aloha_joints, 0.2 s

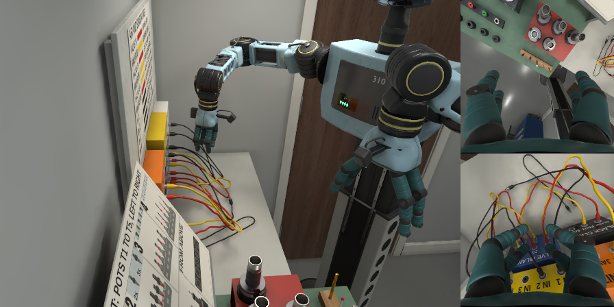R joints 58 81 -65 120 80 -86 -2, 401 -344 1108, 3 -3 -100, 76 65 1, 25, tips 19 -21 131, 19 21 131, -19 21 131, -19 -21 131. L joints 91 54 -65 97 -86 116 -46, 471 270 1305, 0 0 -100, 0 -100 0, 112, tips 19 66 131, 19 -66 131, -19 -66 131, -19 66 131. Torso joints 888. Base. Camera 952 484 1646, -54 -68 -49, -80 60 5
[1.594, 0.935, -1.136, 1.688, -1.497, 2.019, -0.797, 1.00, 0.019, 0.066, 0.131, 0.019, -0.066, 0.131, -0.019, -0.066, 0.131, -0.019, 0.066, 0.131, 1.010, 1.411, -1.132, 2.090, 1.395, -1.503, -0.036, 0.23, 0.019, -0.021, 0.131, 0.019, 0.021, 0.131, -0.019, 0.021, 0.131, -0.019, -0.021, 0.131, 0.888, 0.000, 0.000, 0.000]

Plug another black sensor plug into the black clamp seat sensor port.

[1.594, 0.933, -1.137, 1.685, -1.500, 2.018, -0.799, 1.00, 0.019, 0.066, 0.131, 0.019, -0.066, 0.131, -0.019, -0.066, 0.131, -0.019, 0.066, 0.131, 0.865, 1.532, -1.214, 2.212, 1.333, -1.310, 0.479, 0.23, 0.019, -0.021, 0.131, 0.019, 0.021, 0.131, -0.019, 0.020, 0.131, -0.019, -0.021, 0.131, 0.888, 0.000, 0.000, 0.000]
